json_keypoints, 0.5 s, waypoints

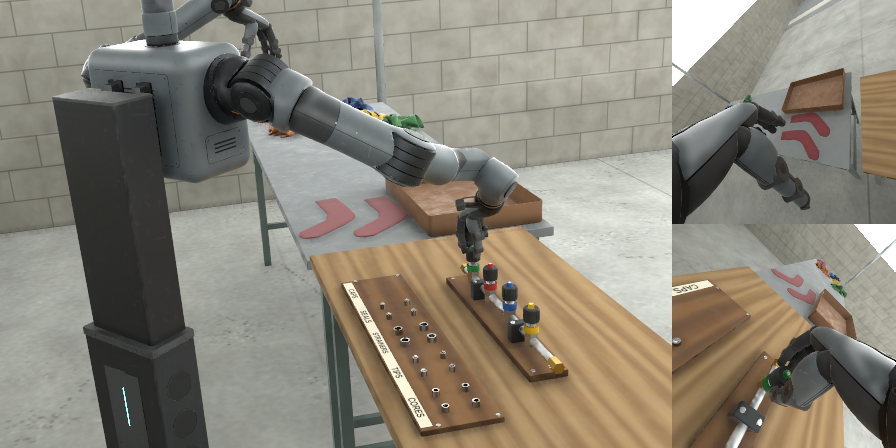R 571 -374 103, 0 -2 -100, 58 81 -1, 32, tips 17 22 124, 26 71 124, 6 71 124, -13 40 67. L 560 230 531, 0 0 -100, -100 0 0, 96, tips 17 13 122, 29 -106 123, 6 -107 125, -18 -107 121. Base. Camera -1036 -1279 841, 73 59 -34, 61 -79 -7
{"right": {"points": [571.6, -372.0, 223.3, 556.2, -395.2, 103.7, 586.6, -353.0, 102.9], "thumb": [17.0, 22.3, 123.6], "index": [25.7, 71.0, 124.3], "middle": [5.6, 70.7, 124.5], "ring": [-13.1, 40.2, 66.7]}, "left": {"points": [559.7, 229.8, 650.9, 501.8, 229.8, 530.8, 617.8, 229.9, 530.9], "thumb": [17.0, 12.7, 122.0], "index": [29.1, -106.0, 123.5], "middle": [5.6, -106.9, 124.6], "ring": [-18.0, -107.0, 121.0]}, "base": [0.0, 0.0, 0.000]}

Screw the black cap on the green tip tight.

{"right": {"points": [573.4, -372.9, 225.1, 571.8, -394.9, 105.2, 575.2, -351.7, 105.0], "thumb": [16.5, 26.8, 123.8], "index": [25.4, 63.9, 124.3], "middle": [5.6, 71.3, 124.4], "ring": [-13.4, 40.5, 65.2]}, "left": {"points": [560.5, 229.9, 650.5, 502.4, 229.9, 530.5, 618.4, 229.9, 530.5]}, "base": [0.0, 0.0, -0.001]}
